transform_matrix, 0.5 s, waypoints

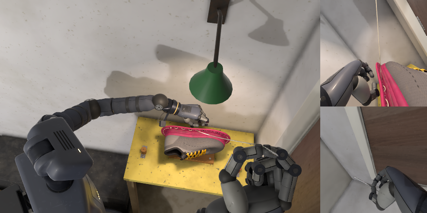R 330 -350 1121, 37 61 70, 82 -57 6, 0, tips 18 39 107, 19 51 108, 7 45 63, -10 43 56, -22 42 51. L 660 91 215, 38 -39 -84, -65 53 -55, 5, tips 18 -32 106, 18 -62 108, 6 -44 74, -10 -40 66, -21 -39 60. Base. Camera 119 -448 1487, 28 47 -83, 87 -50 1
right matrix: -0.440 0.819 0.368 0.330 -0.553 -0.570 0.608 -0.350 0.708 0.064 0.704 1.121; gripper: 0.000; thumb: 0.018 0.039 0.107; index: 0.019 0.051 0.108; middle: 0.007 0.045 0.063; ring: -0.010 0.043 0.056; little: -0.022 0.042 0.051
left matrix: -0.656 -0.650 0.384 0.660 -0.753 0.528 -0.393 0.091 0.052 -0.547 -0.836 0.215; gripper: 0.005; thumb: 0.018 -0.032 0.106; index: 0.018 -0.062 0.108; middle: 0.006 -0.044 0.074; ring: -0.010 -0.040 0.066; little: -0.021 -0.039 0.060
base: 0.000 0.000 0.000

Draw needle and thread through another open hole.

right matrix: -0.443 0.819 0.365 0.329 -0.558 -0.571 0.602 -0.352 0.701 0.063 0.710 1.124; thumb: 0.019 0.051 0.099; index: 0.022 0.039 0.100; middle: 0.007 0.045 0.064; ring: -0.010 0.043 0.057
left little: -0.021 -0.039 0.059
